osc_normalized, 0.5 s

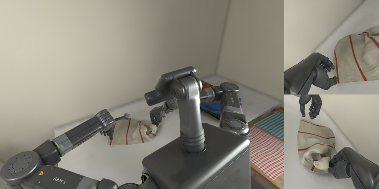R 464 -147 40, 2 1 -100, 93 37 2, 0, tips 13 42 124, 21 52 126, 3 51 125, -13 47 122, -28 49 109. L 534 108 45, 1 0 -100, -97 24 0, 23, tips 15 -28 124, 21 -66 125, 4 -66 125, -12 -66 122, -28 -69 109. Base. Camera -106 288 675, 73 -45 -51, -55 -84 -5

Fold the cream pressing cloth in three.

[0.000, 0.000, 0.000, 0.000, 0.000, 0.000, 1.00, 0.000, 0.000, 0.000, 0.000, 0.000, 0.000, 0.000, 0.000, 0.000, 0.000, 0.000, 0.000, 0.000, 0.000, 0.000, -0.003, -0.005, -0.126, -0.003, 0.006, 0.000, 0.52, 0.000, 0.000, 0.000, 0.000, 0.000, 0.000, 0.000, 0.000, 0.000, 0.000, 0.000, 0.000, 0.000, 0.000, 0.000, 0.000, 0.000, 0.000]
